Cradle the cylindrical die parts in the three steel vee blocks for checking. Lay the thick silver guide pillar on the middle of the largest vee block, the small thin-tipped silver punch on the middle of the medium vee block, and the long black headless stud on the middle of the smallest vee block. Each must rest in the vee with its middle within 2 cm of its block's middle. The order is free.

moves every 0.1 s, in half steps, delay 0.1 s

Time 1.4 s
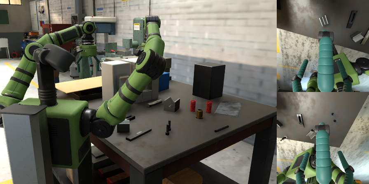C516 R515559521500600500599500486102e512536461 L436565561500600500599500486102e383536525

hold
R500498500 L500498500
R500490500e500490500 L500490500e500490500
R500478500e500478500 L500478500e500478500
R500462500e500462500 L500464500e500462500
R500450500e500450500 L500450500e500452500
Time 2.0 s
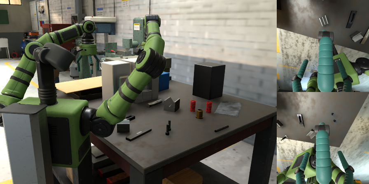C516 R515556521500600500599500486102e512534461 L436562561500600500599500486102e384533525

R500438500e497442502 L500438500e504446500
R500430500e496438505 L500428500e509444499
R500430500e498438504 L500430500e507444500
R500434500e498438501 L500436500e504442500
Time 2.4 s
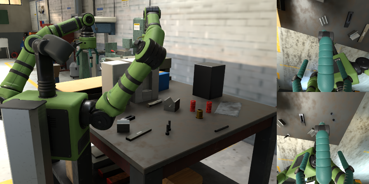C516 R515546521500600500599500486102e511525462 L436552561500600500599500487102e385525525

R500438500e500440500 L500440500e501442502
R500440500e500440500 L500440500e502442499
R500442500e500442500 L500442500e500440500
R500444500e502442499 L500444500e497440499
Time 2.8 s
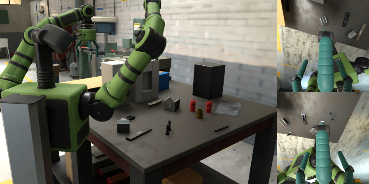C516 R515537521500600500599500486102e511516462 L436543561500600500599500487102e385516525

R500442500e500442500 L500442500e500440500
R500444500e502442499 L500442500e498440501
R500442500e500440500 L500440500e500440500
R500440500e500440500 L500440500e500440500
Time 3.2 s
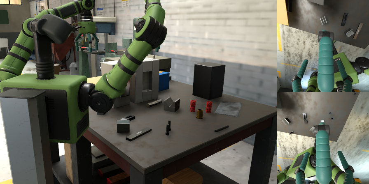C516 R515528521500600500599500486102e511507462 L436534561500600500599500486102e385507525

R500440500e500440500 L500440500e500440500
R500440500e500440500 L500440500e500440500
R500442500e500440500 L500442500e500440500
R500440500e500440500 L500442500e500440500
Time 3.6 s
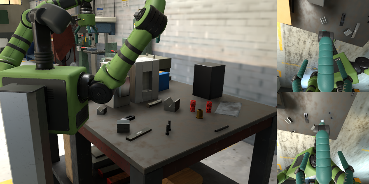C516 R515519521500600500599500486102e511498462 L436525561500600500599500487102e385498525

R500442500e500440500 L500442500e500440500
R500442500e500440500 L500442500e498440501
R500442500e500440500 L500440500e500440500
R500444500e502442499 L500444500e496440500
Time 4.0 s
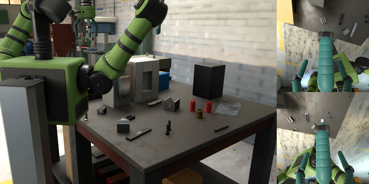C516 R515510521500600500599500486102e511489462 L436516561500600500599500486102e385489525

R500452500e504444495 L500452500e491438501
R500464500e506456494 L500464500e491450501
Le493466500
hold
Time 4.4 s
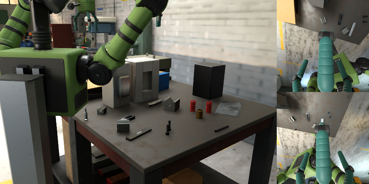C516 R514504521500600500599500486102e512482461 L436510561500600500599500486102e384481525

hold
hold
hold
R512514500500506500460e518514498
R527532498500512500460e535528495
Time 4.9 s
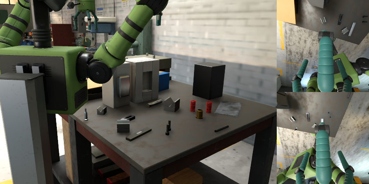C516 R515504521500600500599500486102e512481461 L436510561500600500599500487102e383481525

R547560497501522502460
R565580495501528502460
R580600496501534502460e548554471
R587610493501538502500e545556470
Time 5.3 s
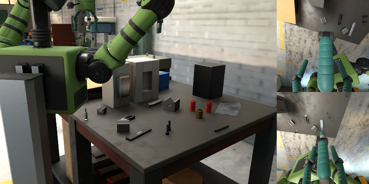C516 R521512521499600500597501476046e520489458 L436510561500600500599500487102e383480525

R590616494501542502500e545560470
R590618494503542501500e544564473
R590618494503542501500e542566477
R592620493503542501500e540566480
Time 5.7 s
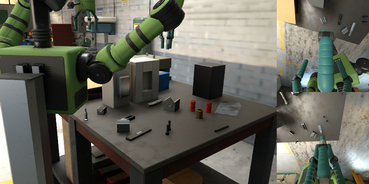C516 R535530520498600501590502456025e527498454 L436510561500600500599500486102e383481525

R593620495502542503500e536562485
R593622495501542502500
R593622495501542502500
R592620493501542502500
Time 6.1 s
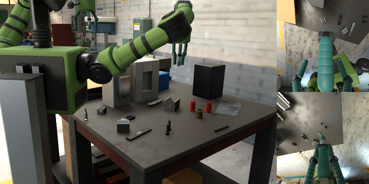C516 R549548520497600503578504437025e532507452 L436510561500600500599500486102e383480525

R590620494501542502500
R590620494501544502500
R590622494501542502500
R592622493501544502500
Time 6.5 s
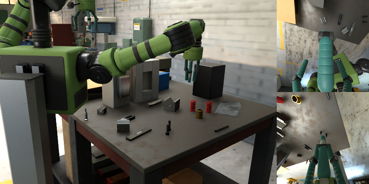C516 R561564519496600504564505423025e535513453 L436510561500600500599500487102e383480525

R592622493499542503500
R591622491499544503500
R589624492499542503500
R587624493501542502500
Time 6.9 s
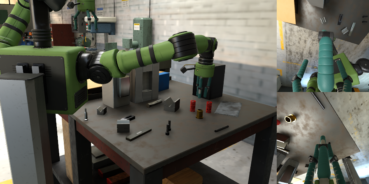C516 R575582518495600505545507411025e539521457 L436510561500600500599500487102e383480525

R585622493501542502500
R578616494501540502500
R565602495499534503500
R549584496498528501500
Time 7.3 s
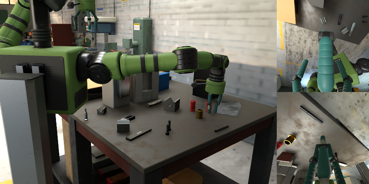C516 R589603517494600507522508403025e543539466 L436510561500600500599500486102e383480525

R528556497
R515530498500510500500
hold
R502502499
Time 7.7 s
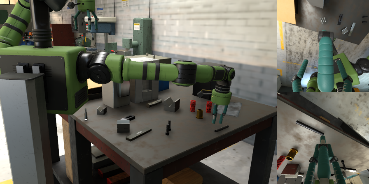C516 R593611517494600506513507401025e543546470 L436510562500600500599500487102e383480525

hold
hold
R504528502
R507552503
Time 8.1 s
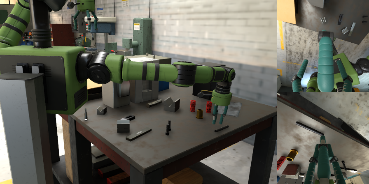C516 R594612517494600507512507401025e543546470 L436510561500600500599500487102e383480525

R505570504
R504566502
R501546502
R500526500
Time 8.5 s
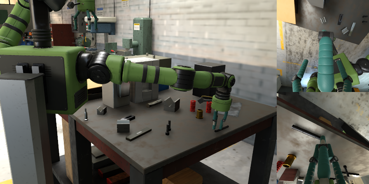C516 R594621518494600507512508401025e542552473 L436510561500600500599500486102e383480525

hold
hold
hold
hold
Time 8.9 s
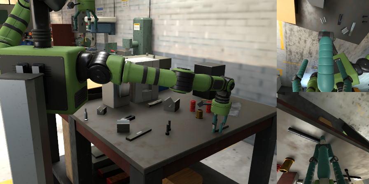C516 R594623518494600507512508401025e542553473 L436510561500600500599500487102e383480525

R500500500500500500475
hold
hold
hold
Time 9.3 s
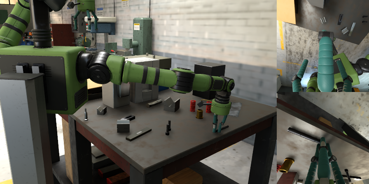C516 R594623518494600507512507401015e542553473 L436510561500600500599500487102e383480525

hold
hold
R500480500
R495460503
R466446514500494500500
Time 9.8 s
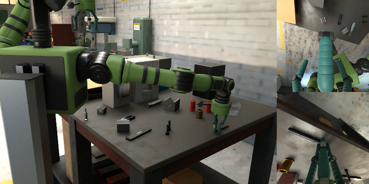C516 R594622518494600507512507401014e542552473 L436510561500600500599500487102e383480525

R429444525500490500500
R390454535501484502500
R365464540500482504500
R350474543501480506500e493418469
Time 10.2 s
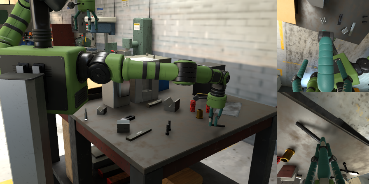C516 R585614521495600507518507402015e543538466 L436510561500600500599500486102e383480525

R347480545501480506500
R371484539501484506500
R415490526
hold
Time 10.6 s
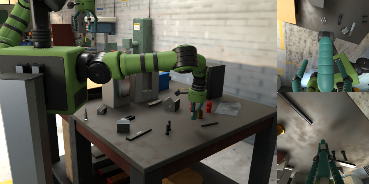C516 R563611527492600506527508404002e542530463 L436510561500600500599500486102e384481525

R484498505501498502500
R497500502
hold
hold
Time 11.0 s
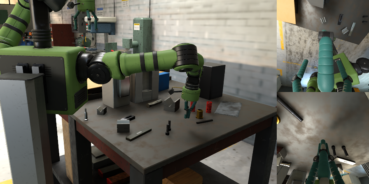C516 R560611528491599506528509404002e542530463 L436510561500600500599500486102e384481525

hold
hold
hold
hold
